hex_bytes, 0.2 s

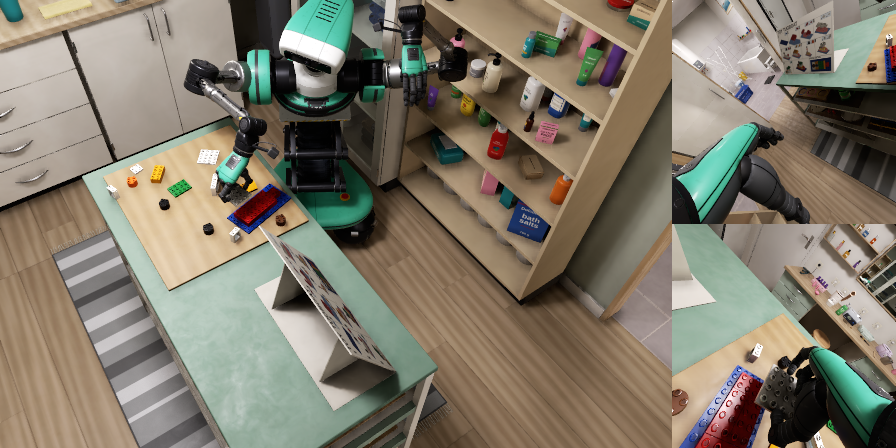R -278 1310 1171, 0 100 0, -67 0 -74, 36, tips 15 13 111, 15 81 112, 6 45 64, -10 43 57, -21 41 51. L 231 1133 1452, 0 100 -1, -7 1 100, 96, tips 15 12 123, 21 -106 124, 4 -106 125, -13 -107 122, -28 -104 102. Base. Camera 1412, 1 78 63, 100 -1 0

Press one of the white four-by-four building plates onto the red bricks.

9077838EF8068057ADC8F800800800800800800800800800800800800800800800800800800800800800000800800800800800800800800800800800800800800800800800800
